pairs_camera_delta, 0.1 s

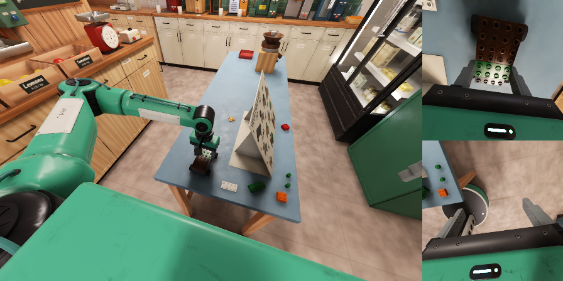R 507 94 313, 0 65 76, 95 23 -19, 110. L -26 61 633, 0 64 77, -93 -28 23, 62. Base. Head 17 50. Camera 573, 0 -64 -76

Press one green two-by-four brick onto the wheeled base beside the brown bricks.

R: position x=+0 y=+0 z=+0 | L: position x=+0 y=+1 z=+0 rotation rx=+0.0 ry=-0.1 rz=+0.0 grip=+14 | base forward=+0 left=+0 turn_left=+0.0
